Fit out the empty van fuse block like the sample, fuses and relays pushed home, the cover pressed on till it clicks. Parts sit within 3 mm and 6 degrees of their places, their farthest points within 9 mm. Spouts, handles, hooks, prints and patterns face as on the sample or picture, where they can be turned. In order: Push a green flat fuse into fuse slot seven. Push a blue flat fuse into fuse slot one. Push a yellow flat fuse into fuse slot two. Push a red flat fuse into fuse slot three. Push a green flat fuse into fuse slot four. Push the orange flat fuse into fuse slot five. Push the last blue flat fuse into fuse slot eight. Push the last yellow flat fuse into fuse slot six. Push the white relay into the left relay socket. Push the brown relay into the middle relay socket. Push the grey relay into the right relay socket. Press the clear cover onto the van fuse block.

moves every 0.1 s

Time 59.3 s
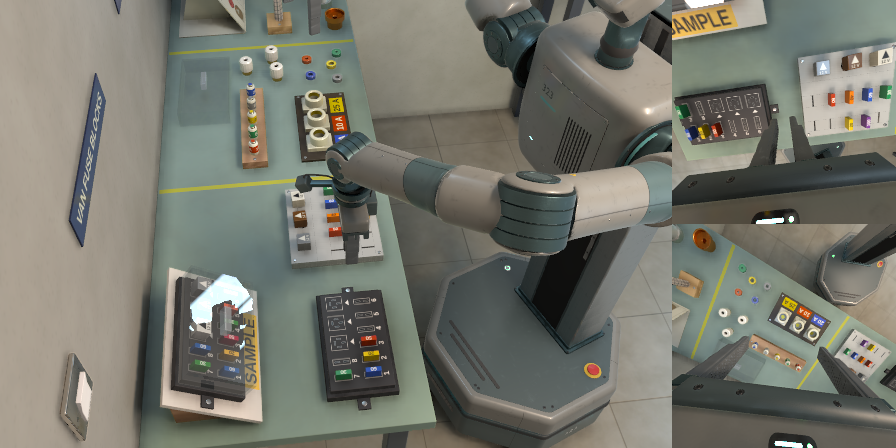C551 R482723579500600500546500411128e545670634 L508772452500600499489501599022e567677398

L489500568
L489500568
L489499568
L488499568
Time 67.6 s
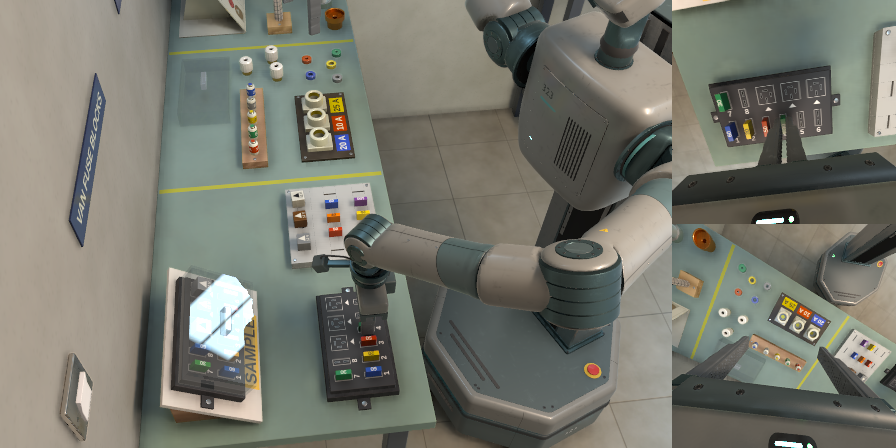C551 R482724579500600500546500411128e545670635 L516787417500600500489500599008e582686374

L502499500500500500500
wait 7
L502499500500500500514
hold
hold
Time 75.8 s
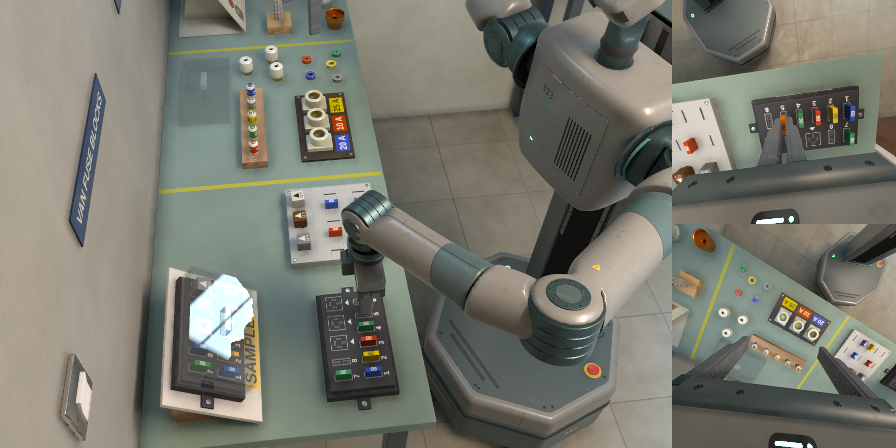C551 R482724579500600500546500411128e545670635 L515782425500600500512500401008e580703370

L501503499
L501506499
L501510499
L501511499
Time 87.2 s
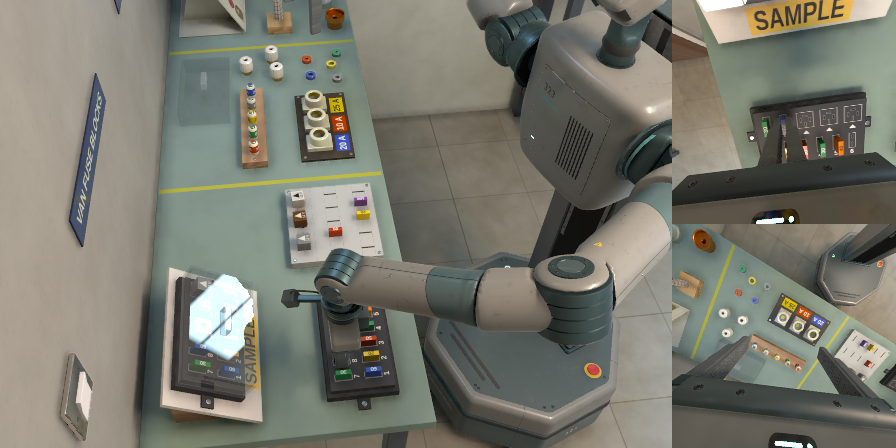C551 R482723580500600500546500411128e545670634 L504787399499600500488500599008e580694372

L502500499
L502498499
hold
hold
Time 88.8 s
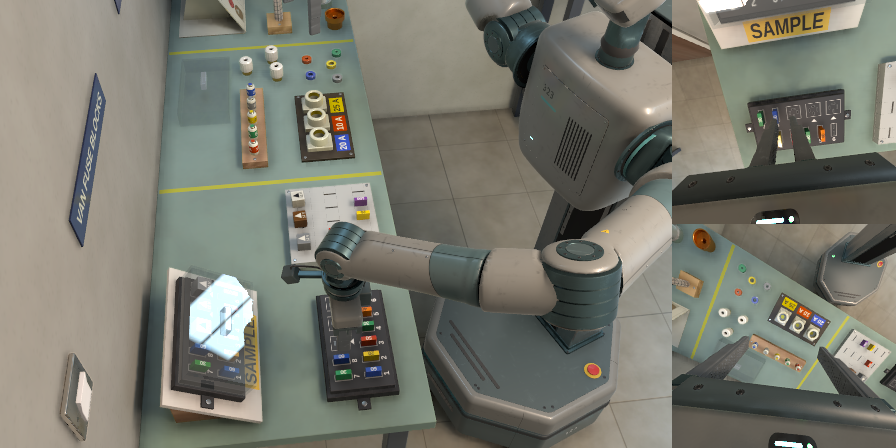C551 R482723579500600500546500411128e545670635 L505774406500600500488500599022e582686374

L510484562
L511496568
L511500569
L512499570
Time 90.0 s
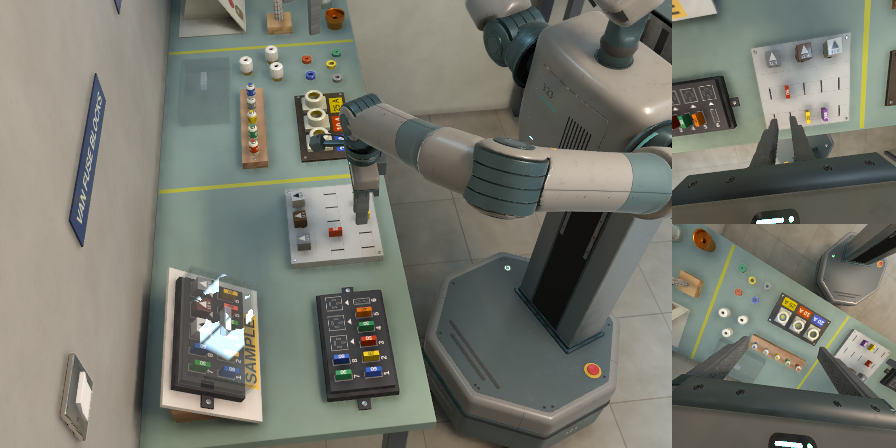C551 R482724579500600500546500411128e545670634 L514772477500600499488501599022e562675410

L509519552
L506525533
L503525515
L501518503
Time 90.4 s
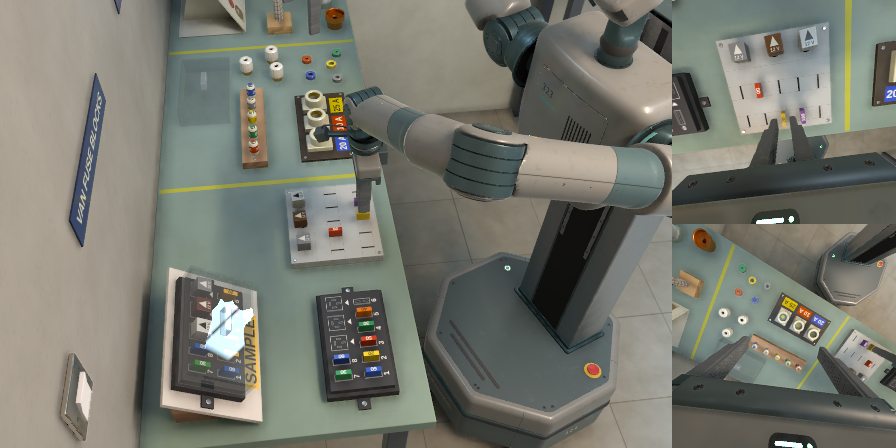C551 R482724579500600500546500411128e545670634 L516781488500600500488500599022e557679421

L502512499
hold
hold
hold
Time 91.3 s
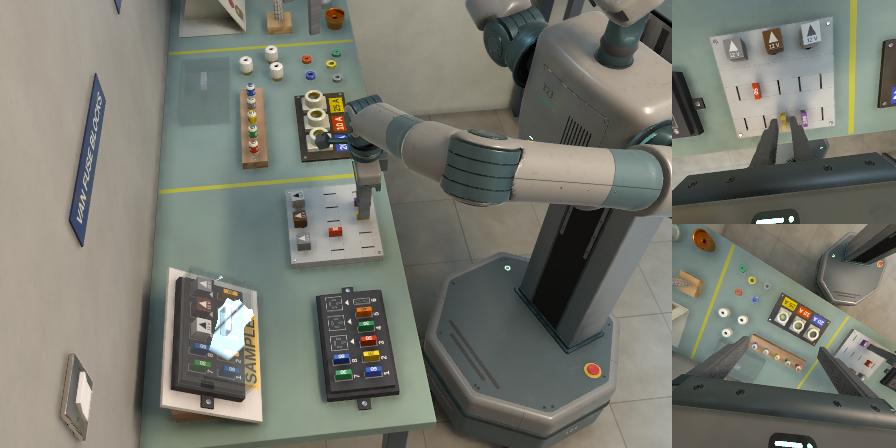C551 R482724579500600500546500411128e545670634 L516785488500600500488500599022e555682421

L502515499
L502509500
hold
L501501499
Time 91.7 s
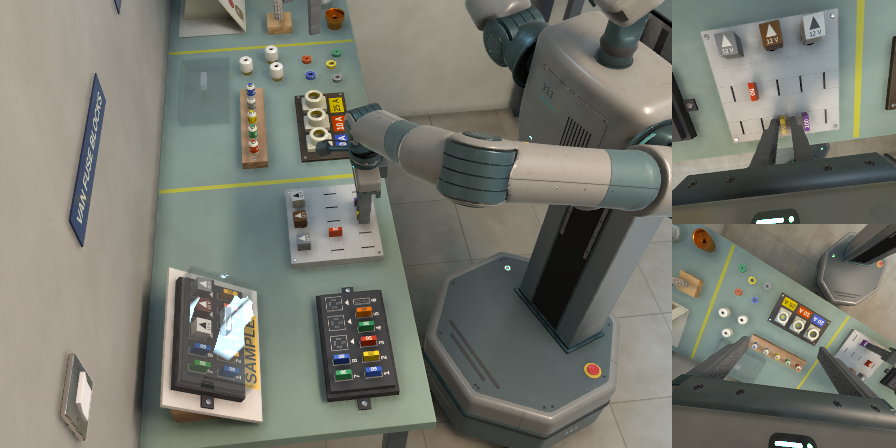C551 R482724579500600500546500411128e545670634 L516789488500600500488500599022e554683422

L501500499500500500478
hold
hold
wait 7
L501488499
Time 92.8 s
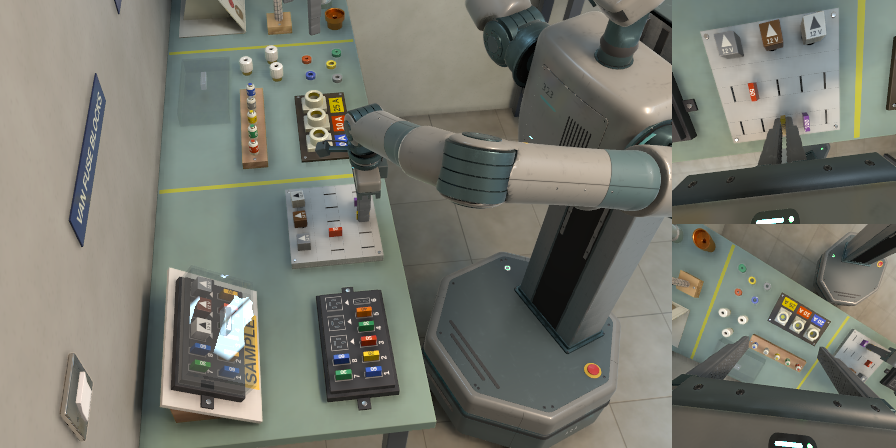C551 R482724579500600500546500411128e545670634 L516789488500600500488500599008e554684422

L501475498
L501458491
L501452482
L500460464
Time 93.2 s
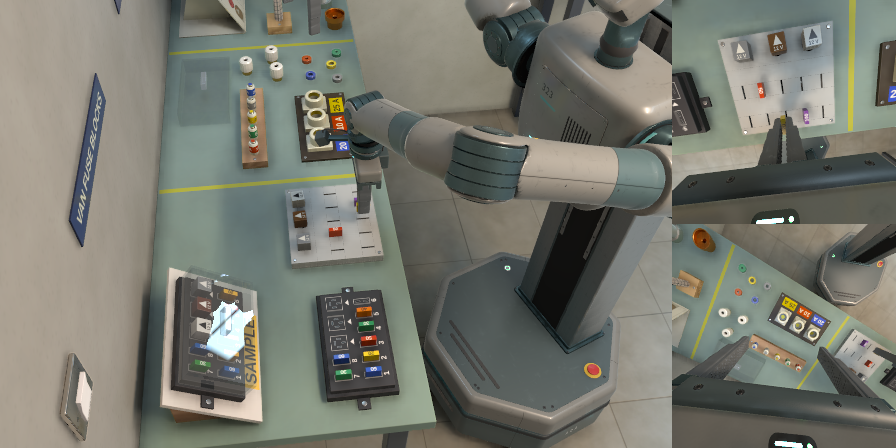C551 R482724579500600500546500411128e545670634 L516778486500600500488500599008e558677419

L499475449
L499490438
L498497434
L499499434
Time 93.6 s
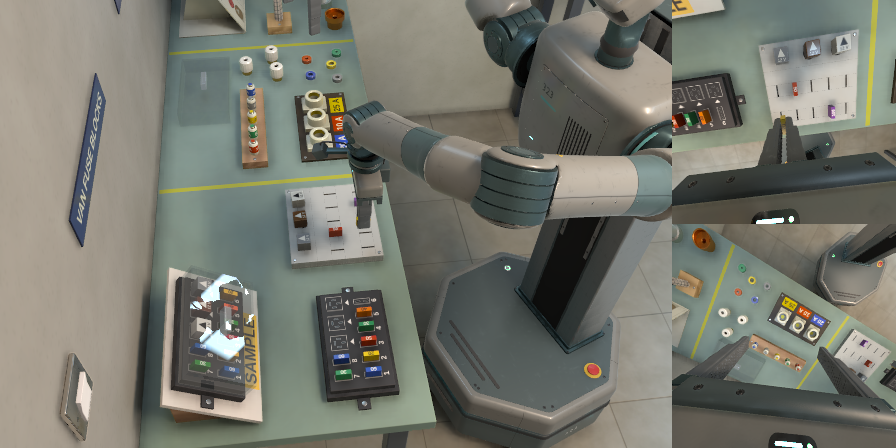C551 R482724579500600500546500411128e545670634 L515772467500600500489500599008e565675404

L498499435e521504459
L499499435
L499501436
L499509443
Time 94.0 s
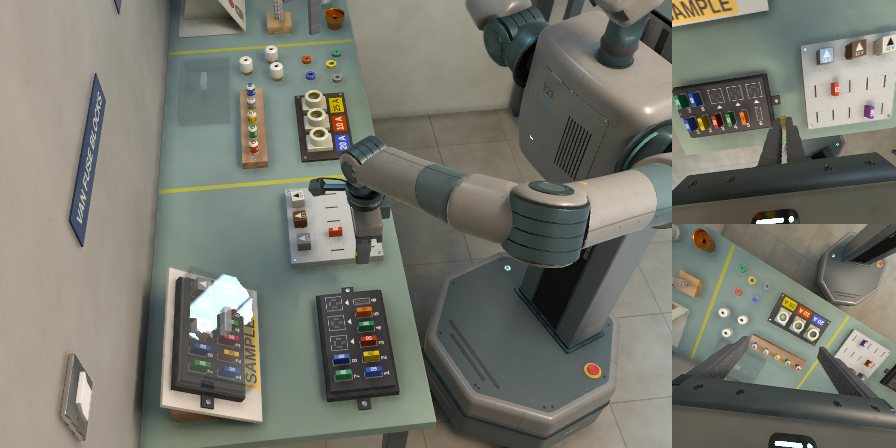C551 R482724579500600500546500411128e545670635 L514772445500600501489499599008e573677389

L499518454
L500523472
L501521487
L501515497
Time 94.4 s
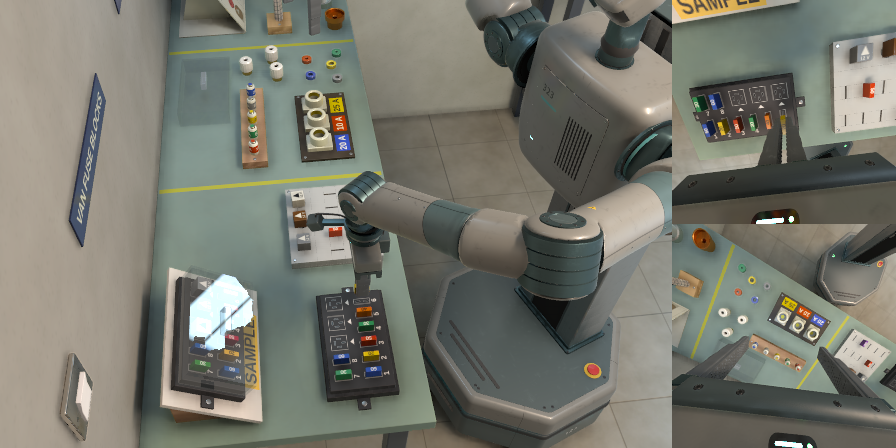C551 R482724579500600500546500411128e545670635 L514779432500600500488500599008e576682382

L501509500
hold
hold
hold
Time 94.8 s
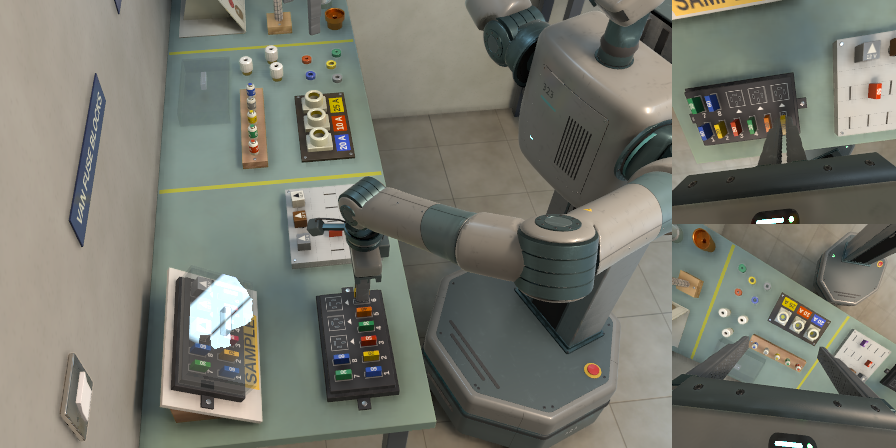C551 R482724579500600500546500411128e545670635 L514782432500600500488500599008e575683382

hold
hold
L502503500
L503506499
L503510499
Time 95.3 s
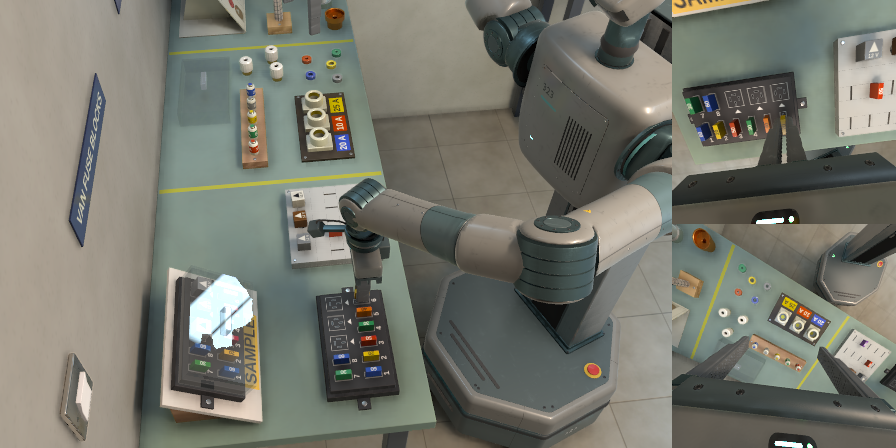C551 R482724579500600500546500411128e545670635 L514783432500600500488500599008e575684382

L502510499
L501507500
hold
hold
hold
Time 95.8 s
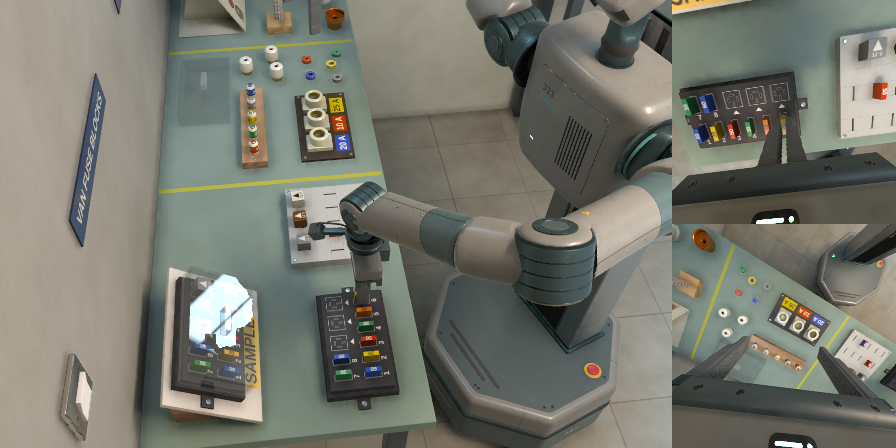C551 R482724579500600500546500411128e545670635 L514785433500600500488500599008e575685382

L502508499
L502513499
L502517499
L502519499
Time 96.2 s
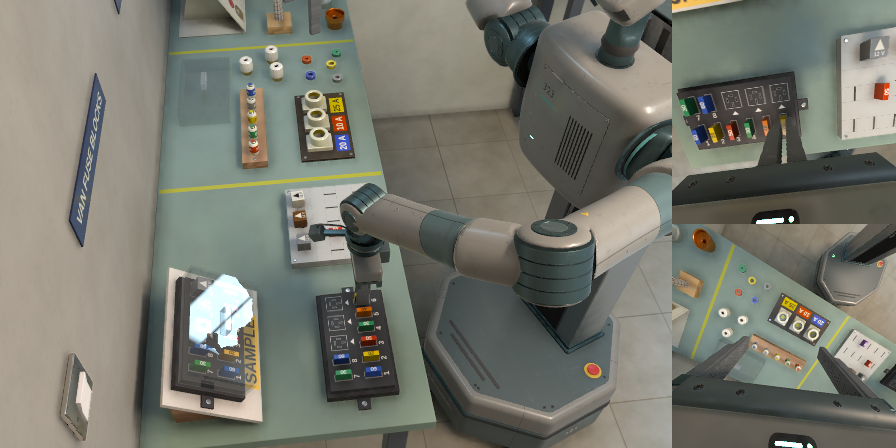C551 R482723579500600500546500411128e545670634 L514786433500600500488500599008e575686382

L502520499
L502518499
L502508499e497502503
L502500499
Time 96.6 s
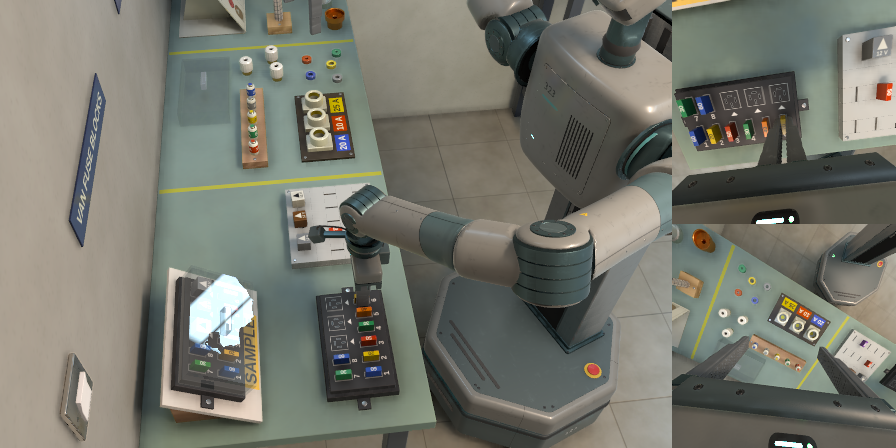C551 R482723579500600500546500411128e545670634 L514787433500600500488500599008e574687382

L502498499
hold
hold
hold
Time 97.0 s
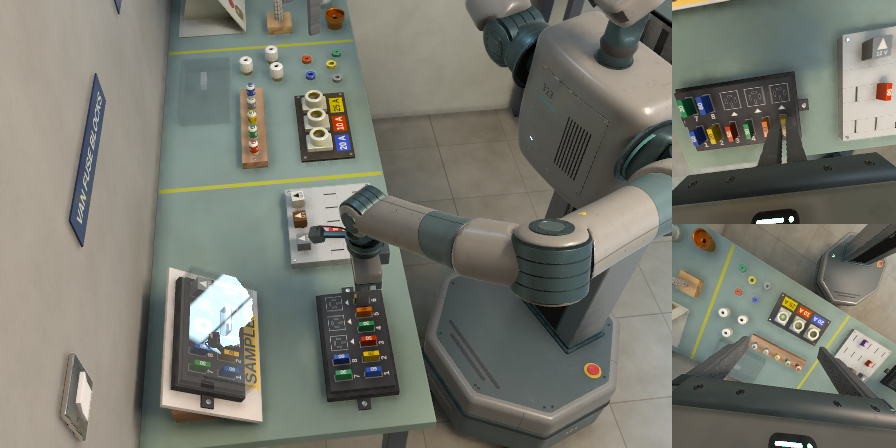C551 R482724579500600500546500411128e545670634 L514787433500600500489500599008e574686382

hold
L502498499500500500514
hold
hold
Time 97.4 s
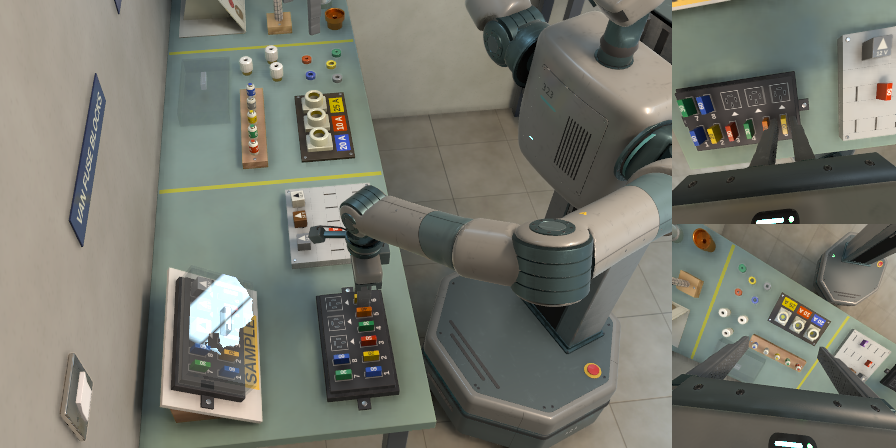C551 R482723579500600500546500411128e545670635 L514787432500600500488500599022e575685382

hold
L501497500
L501487501
L500474503500501500500
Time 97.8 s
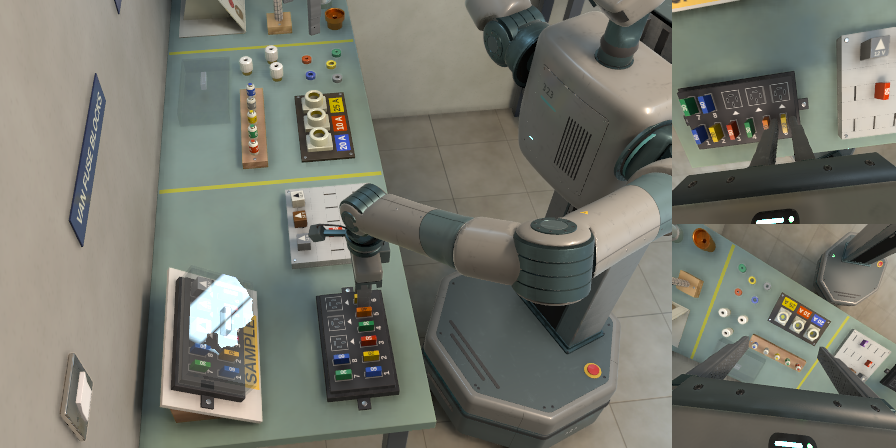C551 R482724579500600500546500411128e545670635 L514785432500600500489500599022e575685382

L494462514500508500500
L487459527500517500520
L479470544500528500500
L474484554500534500500
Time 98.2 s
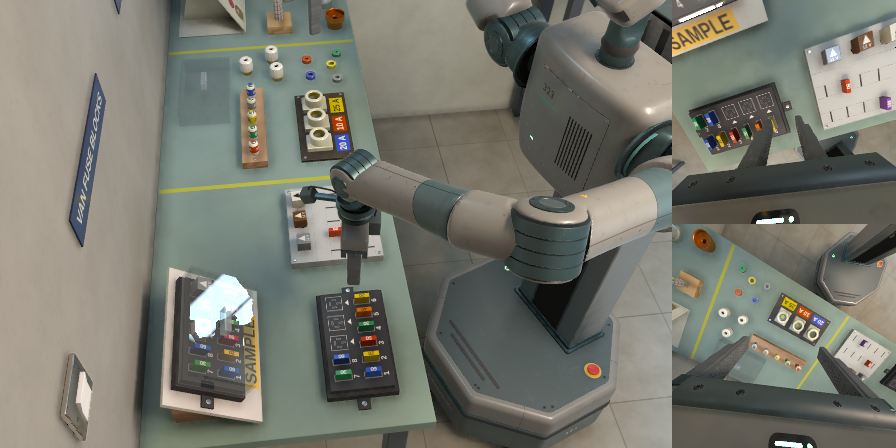C551 R482723579500600500546500411128e545670635 L509772442500600500510500599042e572680387

L471496560500538500500
L470499561500539500500e464516553
L471499561500539500500
L471499561500539501500
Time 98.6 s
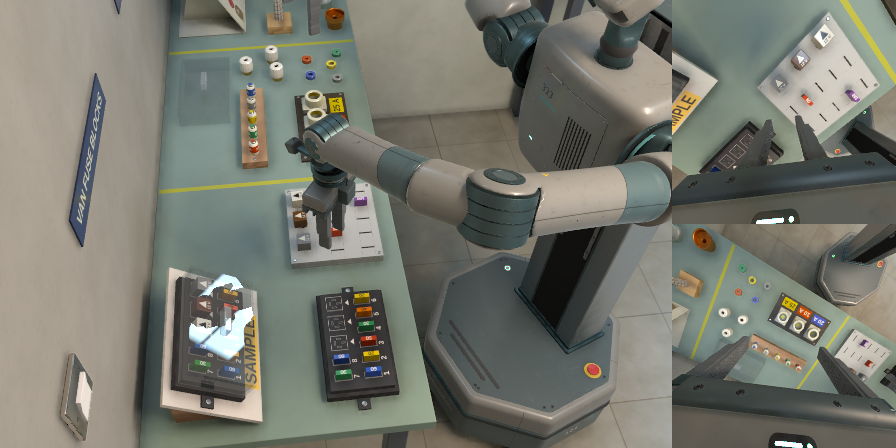C551 R482724579500600500546500411128e545670634 L498772463501600500554500584042e560685405

L471499561501539501500
L470500561501539501500
L471500561501538501500
L471501560500538501500
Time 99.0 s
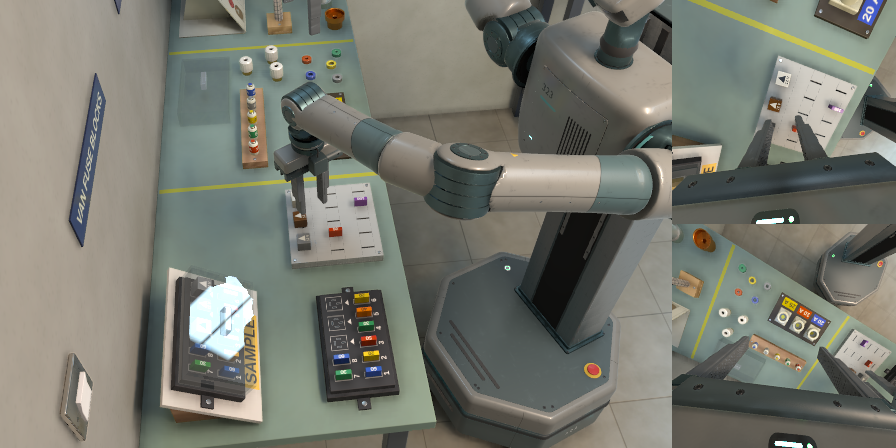C551 R482724579500600500546500411128e545670634 L487772485501600500586499552042e551693425

L474508554500534501500
L479517545500529501500
L487522528500519501500
L494522513
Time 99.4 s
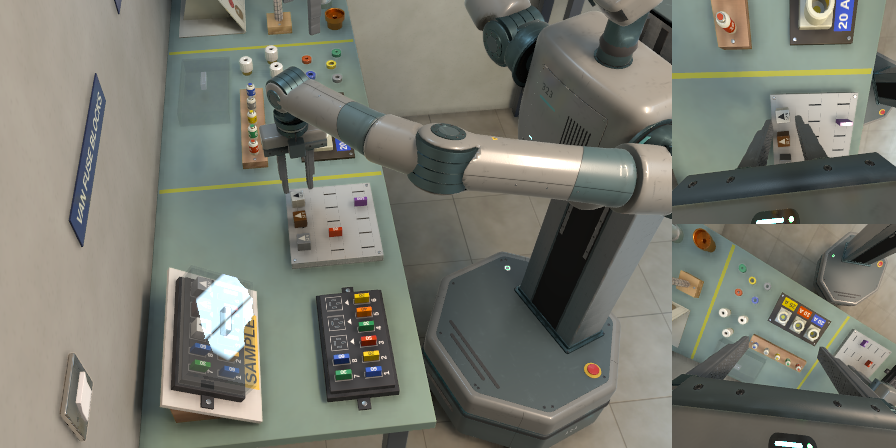C551 R482724580500600500546500411128e545670634 L480778499501600500598499522042e546702445

L498516502
L501511499
hold
L502502500
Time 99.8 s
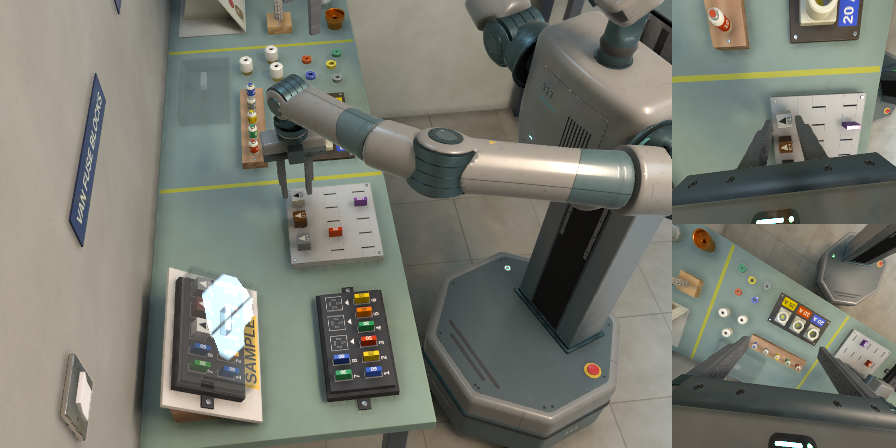C551 R482724579500600500546500411128e545670634 L480782499500600500598500521042e546705446

hold
hold
hold
L502507500
L502515500500501500500
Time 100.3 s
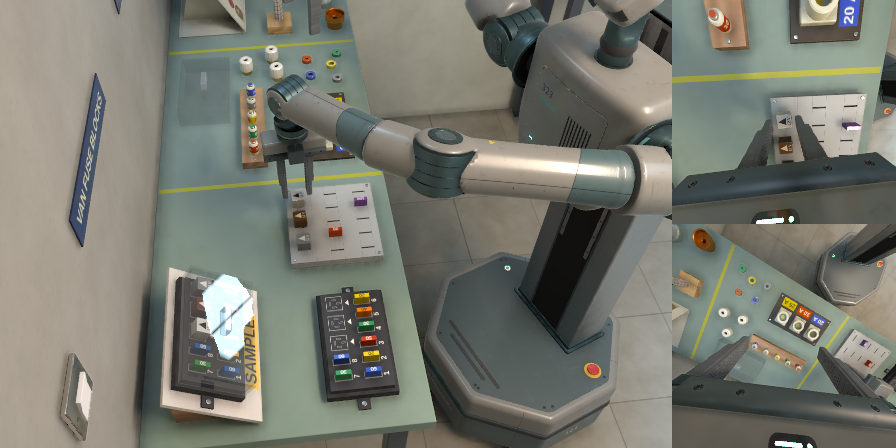C551 R482724579500600500546500411128e545670634 L480782499500600500598500521042e546705446

L502520501
L502517500
L502510499
L502504499
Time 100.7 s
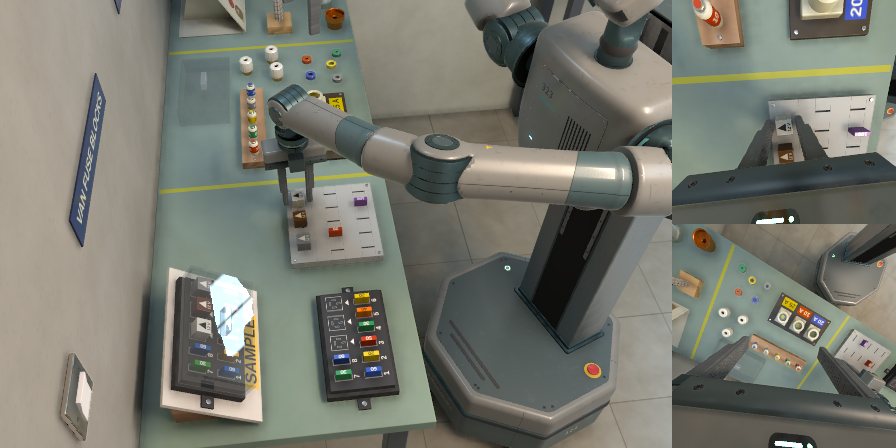C551 R482724579500600500546500411128e545670634 L480789500500600500598500520042e546709447

hold
L501499500500500500460
L502499500500500500460
L502499500500500500460
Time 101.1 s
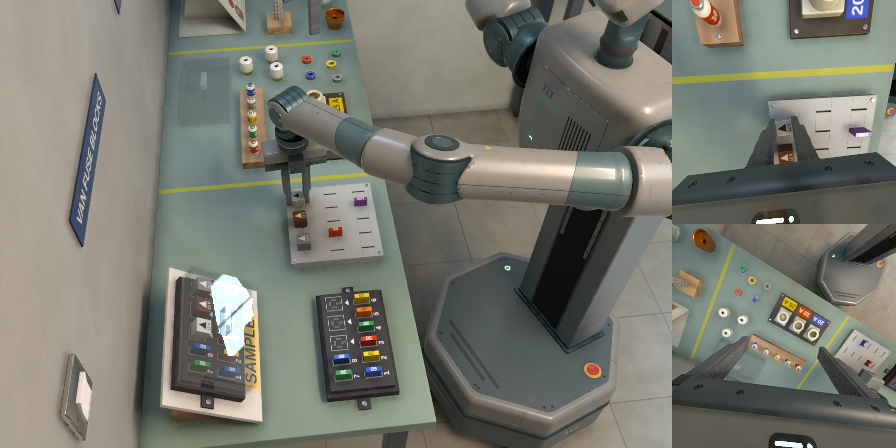C551 R482724579500600500546500411128e545670634 L480789500501600500598500520027e546709447

hold
hold
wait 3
L501486499
L502473498
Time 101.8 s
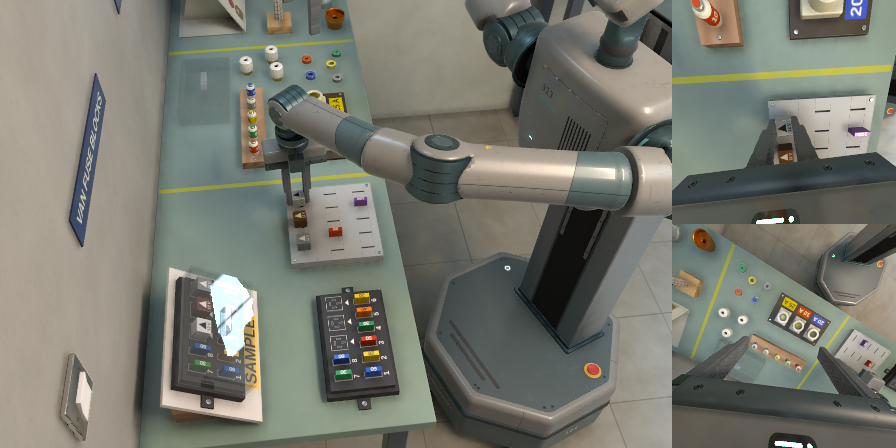C551 R482724579500600500546500411128e545670634 L480787500500600500598500520027e546709447

L503457490
L507452479
L511460462501501500500e507471462
L515476447
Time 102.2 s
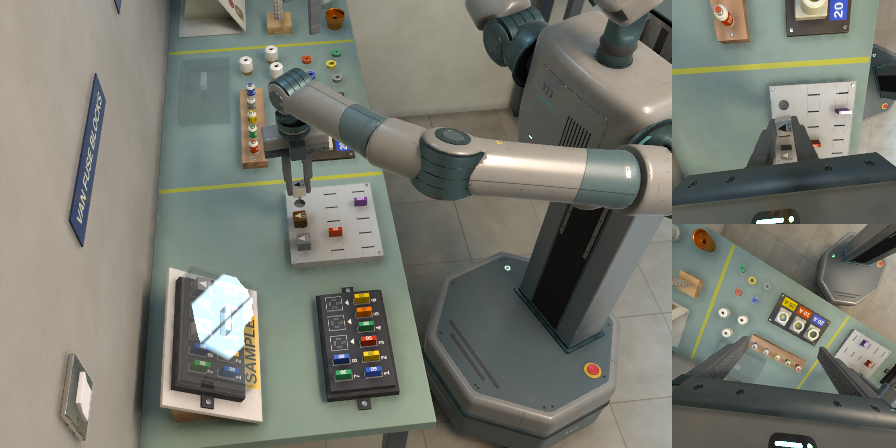C551 R482724579500600500546500411128e545670634 L482773492500600500598500520027e547699440

L517490437501502500500
L518497434500502500500
L518498434
L518499435499502499500
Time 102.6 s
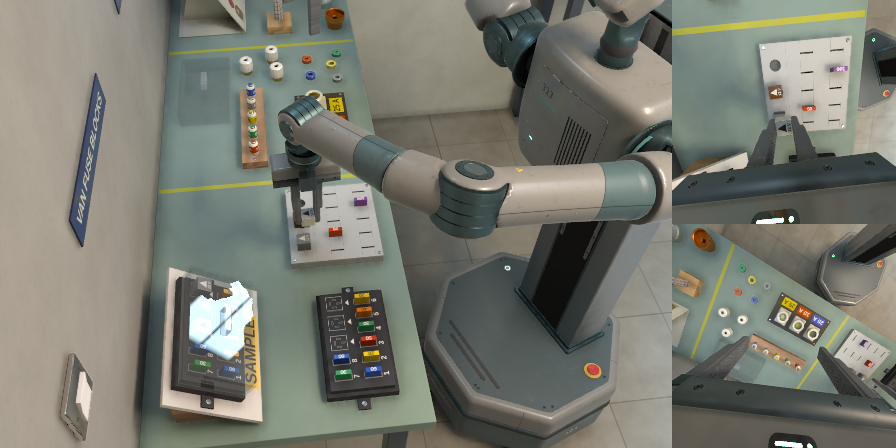C551 R482724579500600500546500411128e545670634 L487772469499600500598501518027e552694417

L518499435500502499500
L518499434500502499500
L518499434
L518499434500502500500e526497454
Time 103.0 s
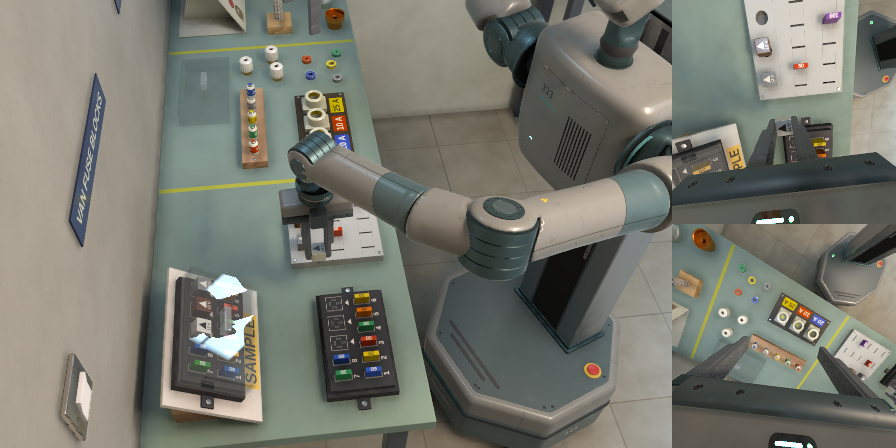C551 R482724579500600500546500411128e545670635 L493772447500600500599500515027e560694398

L518499434e527499456
L518499435499502500500e528500459
L518499434e528503461
L517501436500502499500e528504464
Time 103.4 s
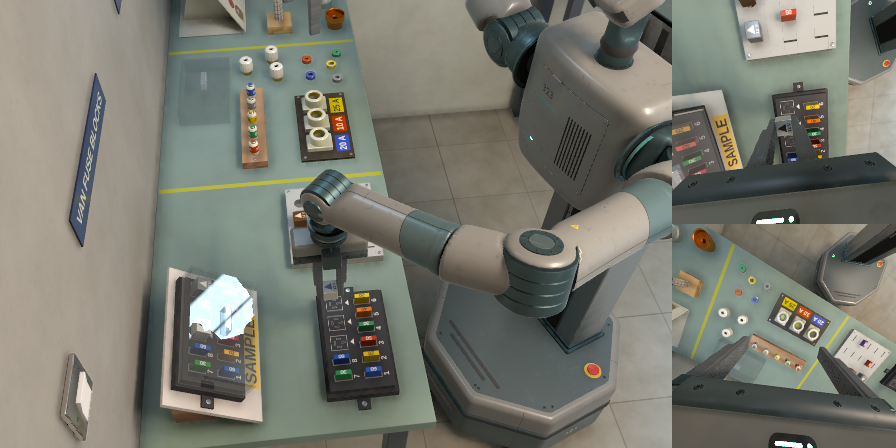C551 R482724579500600500546500411128e545670635 L499772425500600500599500513027e571693383

L515508442
L513517453500502500500
L509523470
L505522485
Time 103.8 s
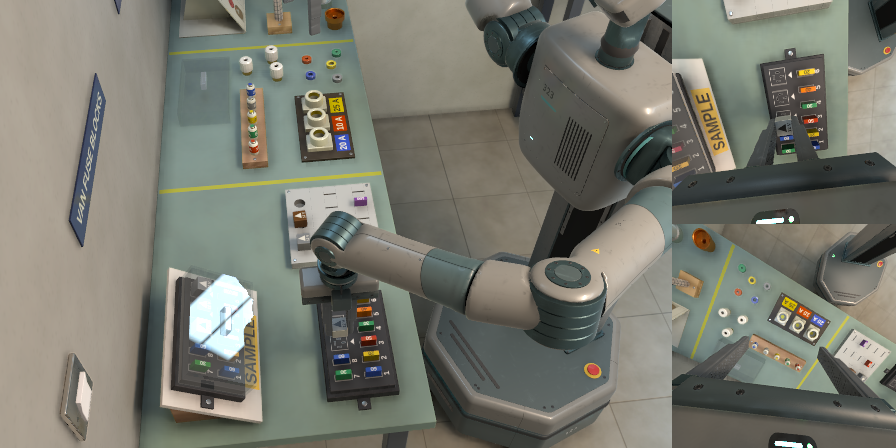C551 R482723579500600500546500411128e545670635 L503778409500600500599500511027e579696373

L502516496
L501510500
hold
hold
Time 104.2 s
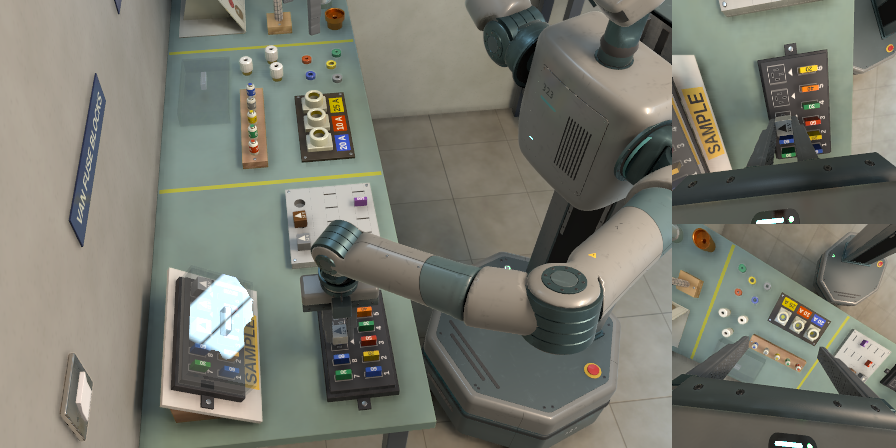C551 R482724579500600500546500411128e545670635 L503782409500600500599500511027e579699372

hold
L501503500
L501507500
L501510500
L501510500
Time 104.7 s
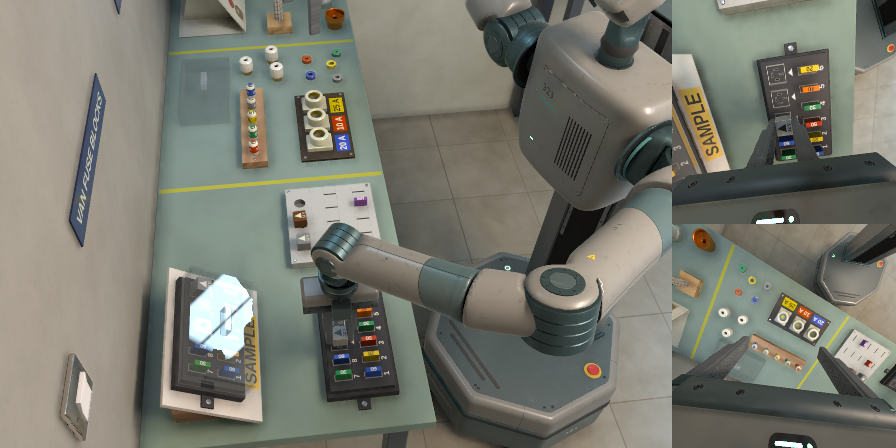C551 R482724579500600500546500411128e545670635 L503784409500600500599500511027e578700372

L501507500
hold
hold
hold
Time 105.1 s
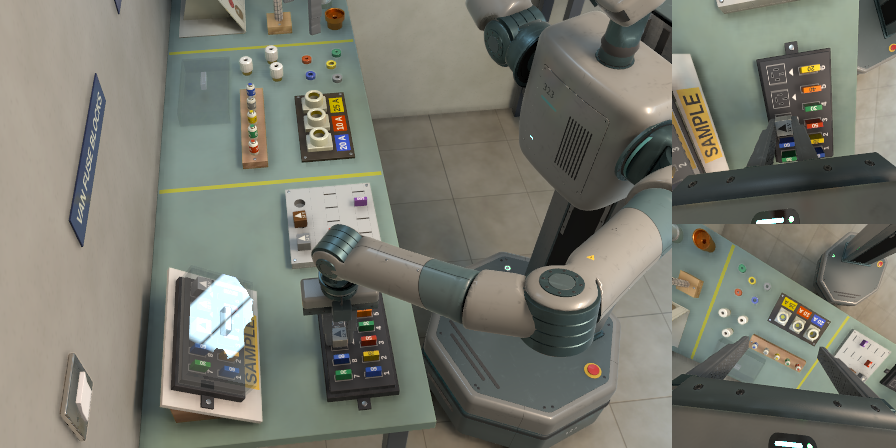C551 R482724579500600500546500411128e545670635 L503785409500600500599500511027e578701372

L502508500
L502513500
L502519500
L502525499
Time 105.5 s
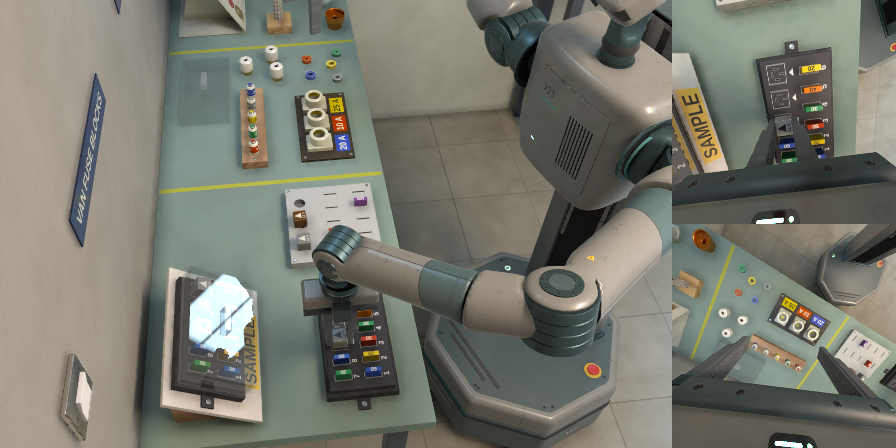C551 R482723580500600500546500411128e545670634 L503785409499600500599501512027e578702372

L502526499
hold
L502514499
L502499500
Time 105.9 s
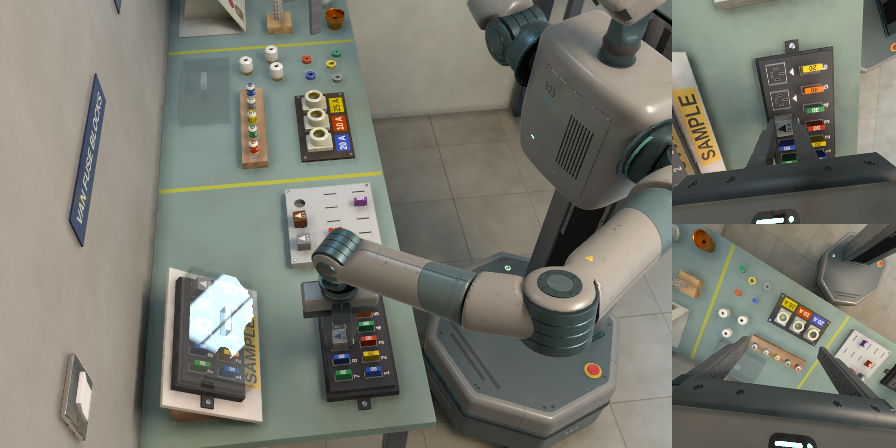C551 R482724580500600500546500411128e545670634 L503787409500600500599501512027e578703373

L502497500
L502496500
hold
hold
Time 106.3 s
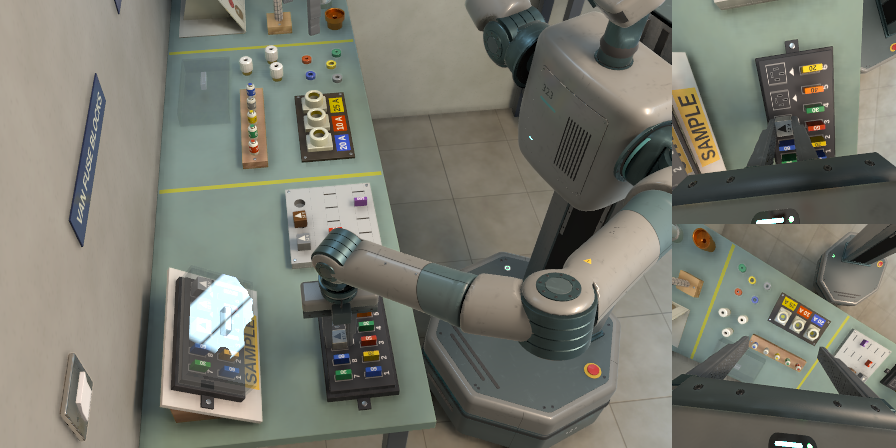C551 R482724579500600500546500411128e545670634 L503787409500600500599500512027e578702372

hold
L502499500500500500500
hold
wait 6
L502499500500500500515
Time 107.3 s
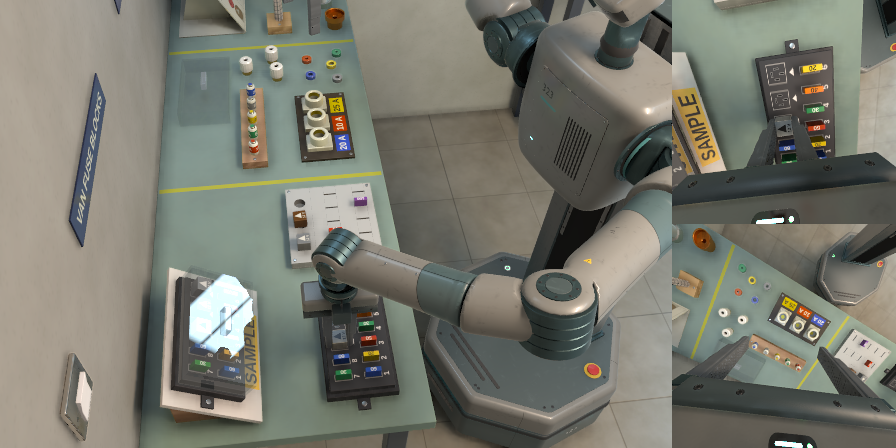C551 R482724579500600500546500411128e545670635 L503787409500600500599500512027e578702372

hold
hold
L501499499
hold
L501490500
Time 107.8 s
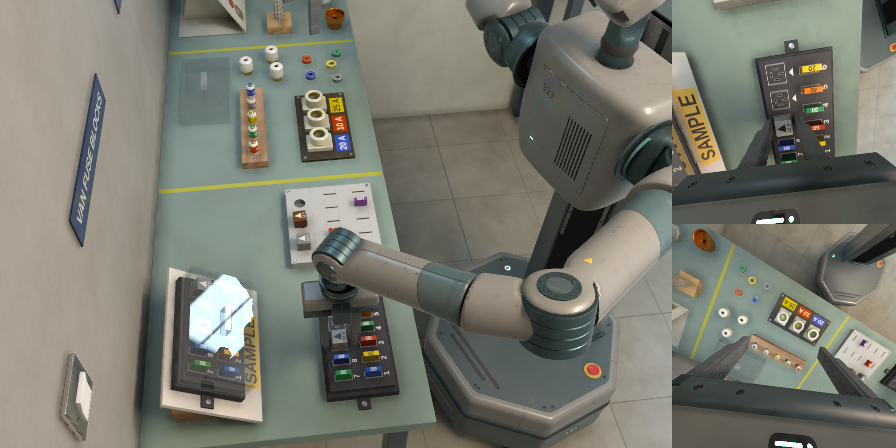C551 R482724579500600500546500411128e545670635 L503787409500600500599500512042e578702372

L501476500
L499463510
L495457525
L489465544500499500500
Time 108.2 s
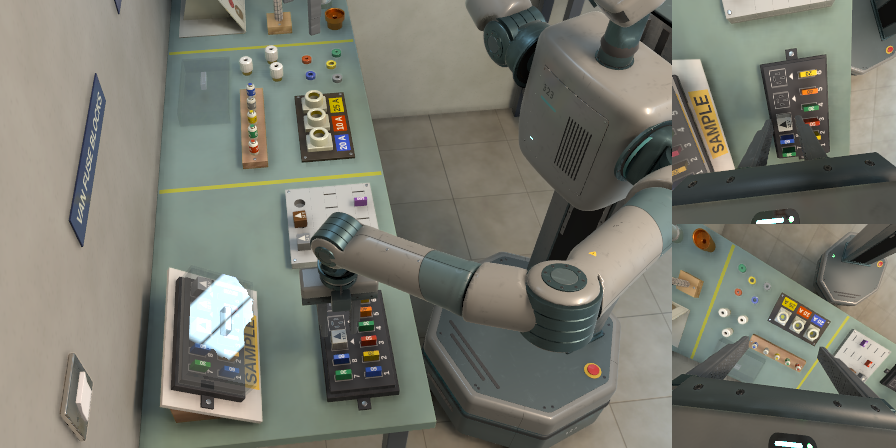C551 R482723579500600500546500411128e545670635 L502777412500600500599501512042e578697374

L485479558
L483492565500498499500
L483499567e465499548
L482500567501498500500e467499550
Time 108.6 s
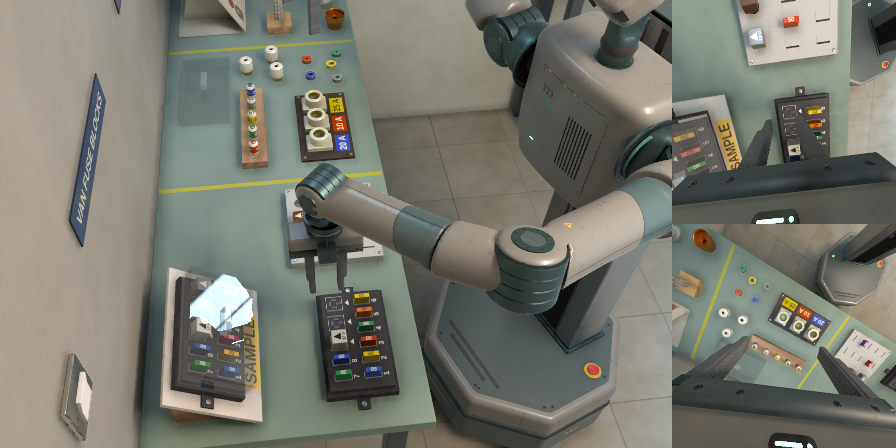C551 R482724579500600500546500411128e545670635 L496772433501600500599499513042e567694387

L482499567
L483499568500499501500
L483499568500499501500
L483499568500498501500
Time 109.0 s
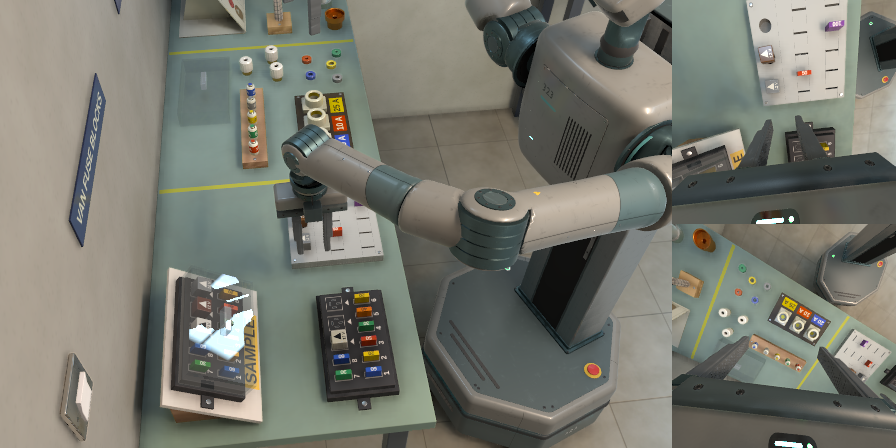C551 R482724579500600500546500411128e545670634 L489772456501600500599499515042e557694406

L482499568
L484504564
L486513557500499501500
L490520541
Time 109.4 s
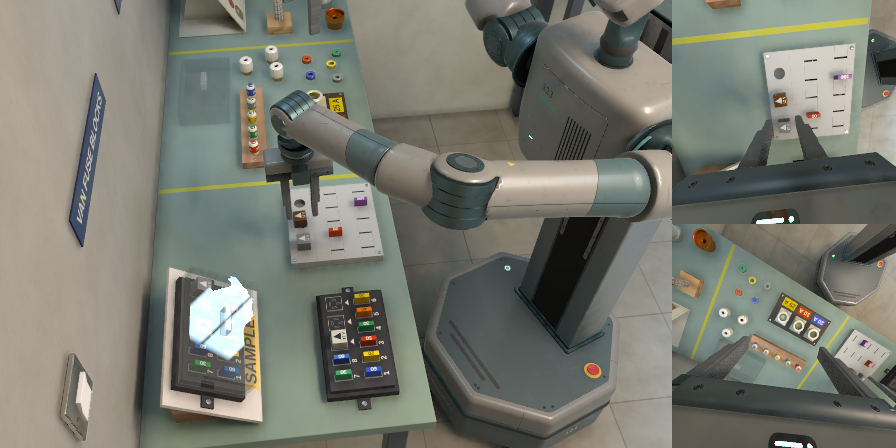C551 R482724579500600500546500411128e545670634 L483774479501600500599500517042e549698426

L495523523
L498520507
L501514500
L502508500501500500500
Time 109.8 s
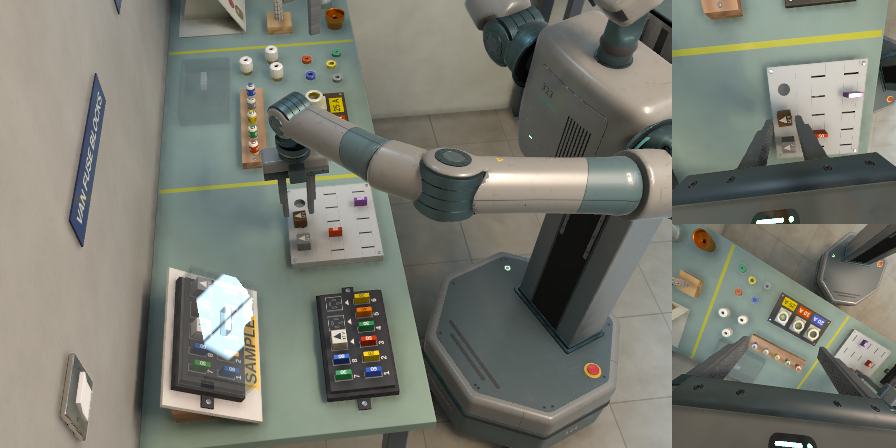C551 R482724579500600500546500411128e545670634 L481781485500600499599500517042e548703432

L502502500
hold
hold
hold
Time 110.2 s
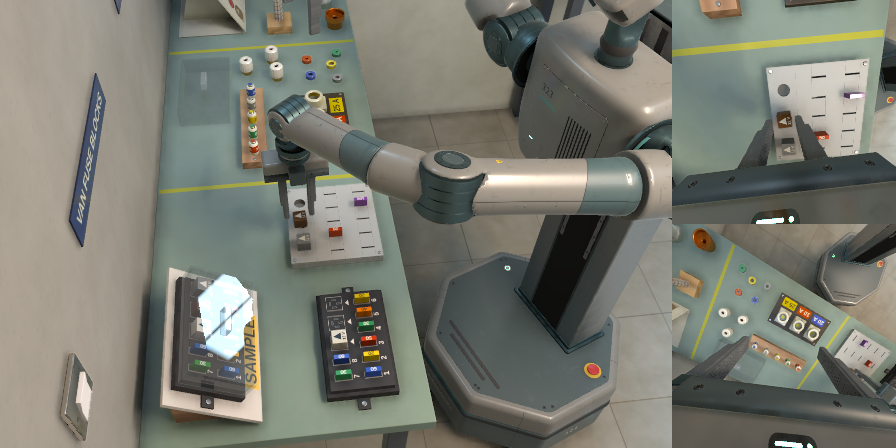C551 R482724579500600500546500411128e545670634 L481782485500600500599500517042e547703432

hold
hold
L502508500
L503516500
L503521500
